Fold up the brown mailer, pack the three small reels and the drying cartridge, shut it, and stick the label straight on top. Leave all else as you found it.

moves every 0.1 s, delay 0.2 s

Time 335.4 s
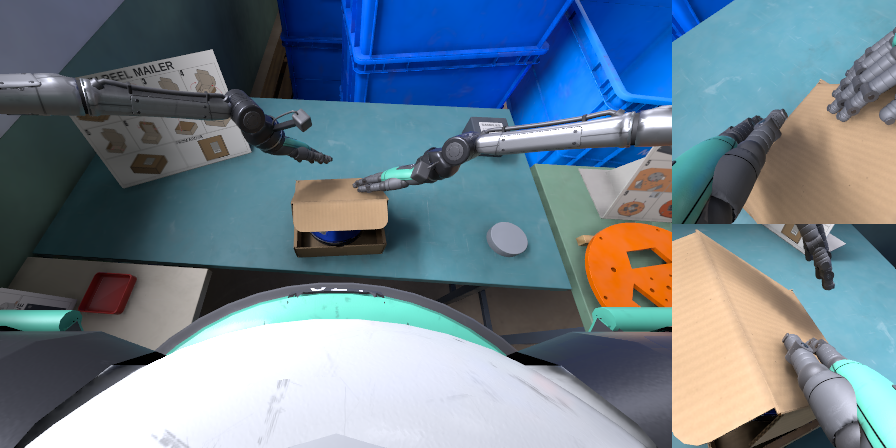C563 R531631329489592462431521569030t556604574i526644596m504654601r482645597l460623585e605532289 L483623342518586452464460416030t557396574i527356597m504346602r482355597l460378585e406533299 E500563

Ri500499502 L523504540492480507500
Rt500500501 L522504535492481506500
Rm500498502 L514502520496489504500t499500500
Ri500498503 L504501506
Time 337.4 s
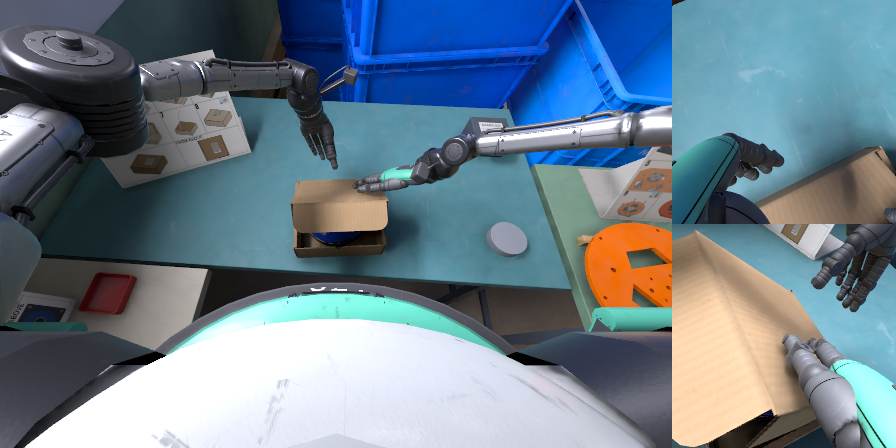C563 R531632329489592462431521569030t555604575i527643596m505654602r482645597l460623585e605532290 L497628363528579445504442419096t517512623i521396625m504393625r488393621l472396602e436541308 E500563

Ri500497504 L499523490503501501500
R499499497500500498500i500498503 L500514493504501501500
R496490489503502496500i500501500m501500500 L500507495503500500500
R492482479506503494500i500502498m501501498e501472501 L500504496502500500500
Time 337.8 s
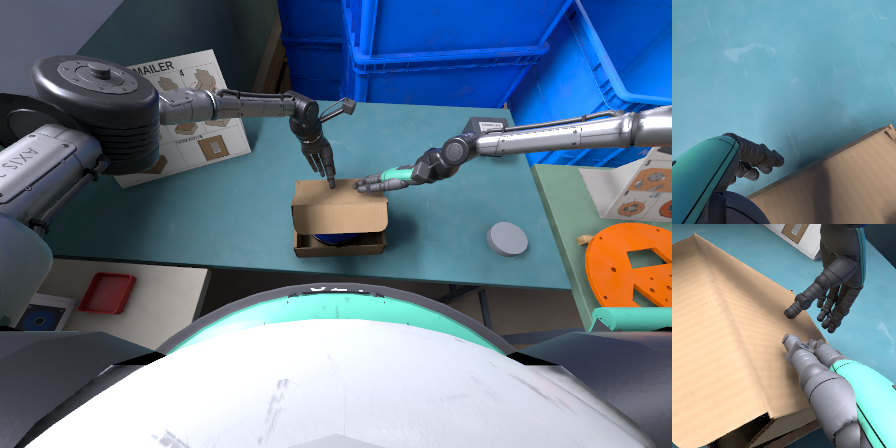C563 R531632329490592462431521569028t555604575i527642598m504652603r482645597l460623585e605532289 L497641359527579446503443418096t515513623i521395625m504393625r488393621l472395602e437546307 E500563

R489478472507504493500i500502498m500502498e508484493 L499502498t499497501
R486476468507506492500i500502497e515502485 Lt499496501e500499500
R484473467507508490500i500502498e515512485 Lt499495501
R480473466504511490500i500502497 Lt498495501
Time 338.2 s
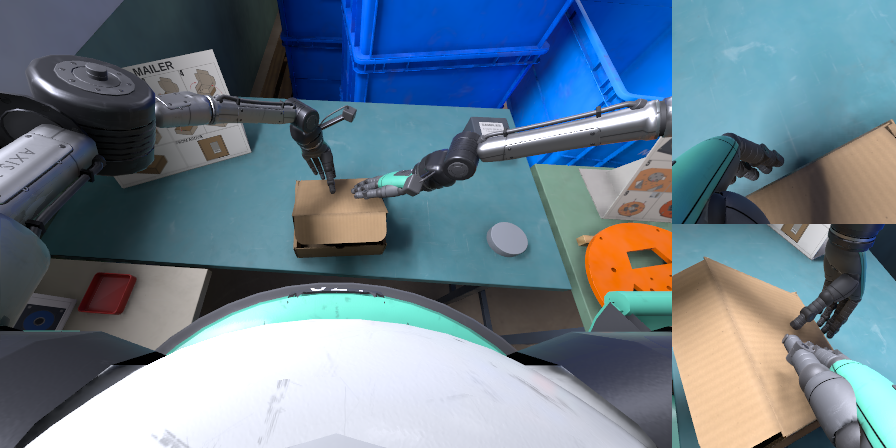C563 R528626321496595468435521573029t555604575i527642599m505653602r482645597l460623585e606524288 L497642358527581448503445416096t516515622i521395625m504393625r488393621l472395602e436546307 E500563

R476474465499513490500i500502498
R471476466496514489500 Lt499495502
R470480468495514489500i500499501
R473493465494512491500i500499501e457502532
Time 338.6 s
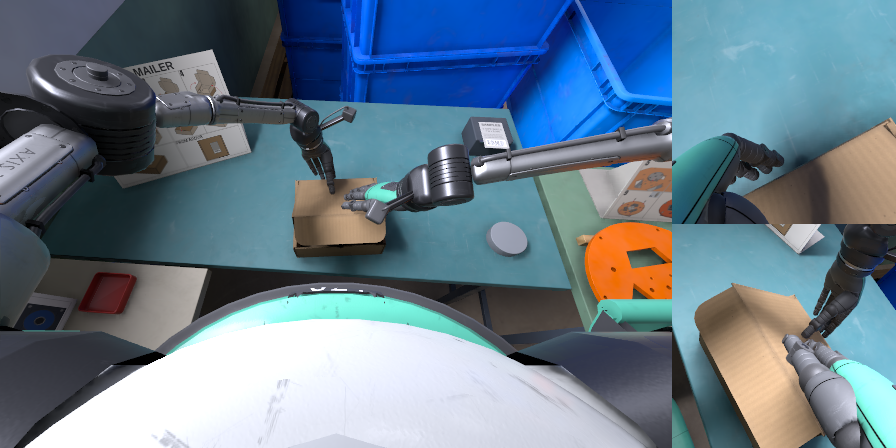C563 R521616309503597474449524582030t555604575i527644597m504654602r482645597l460623585e607527288 L497642358527581448503445416096t515514622i521395625m504393625r488393621l472395602e436546307 E500563

R478506461493510493500e459508527 Lt498494501
R483515457491508495500
R487520458491507497500
R493520478495505498500
